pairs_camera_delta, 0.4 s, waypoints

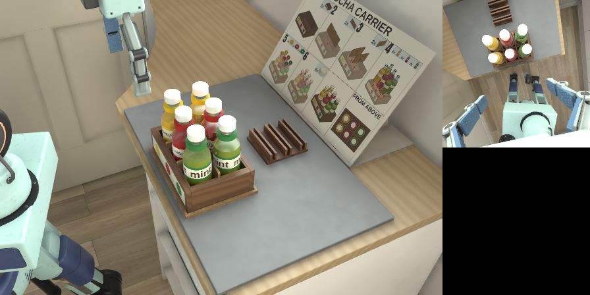R -158 -130 771, 0 73 68, 44 61 -66, 138. Base. Camera 738, 0 -73 -68

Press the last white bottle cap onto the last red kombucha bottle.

position x=-2 y=-1 z=+0 rotation rx=-0.1 ry=-0.1 rz=+0.6 | base forward=+0 left=+0 turn_left=+0.0
